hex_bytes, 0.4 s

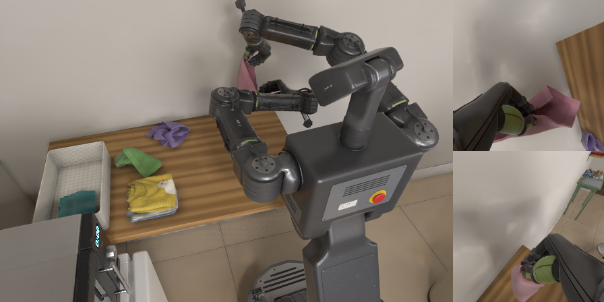R 61 607 1097, -42 84 35, 84 21 50, 0, tips 14 39 126, 21 52 126, 3 49 125, -12 47 121, -27 48 109. L 113 760 1049, -90 35 26, -28 0 -96, 0, tips 15 -37 125, 22 -51 126, 5 -48 126, -12 -47 122, -28 -49 109. Base. Camera 1863, -2 71 71, 100 3 0

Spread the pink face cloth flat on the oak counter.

82981783788072562AFFF8008008008008008008008008008008008008008008007A98B8804A7187C8F9FFF800800800800800800800800800800800800800800800800800800
